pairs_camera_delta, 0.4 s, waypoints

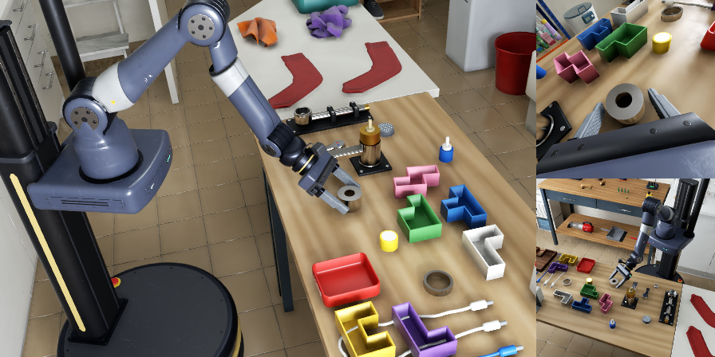R 195 45 1439, 78 62 6, -42 58 -70, 79. Camera 1750, -10 -79 -60

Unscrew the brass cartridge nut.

position x=-4 y=-41 z=-27 rotation rx=+10.0 ry=+6.5 rz=+2.5
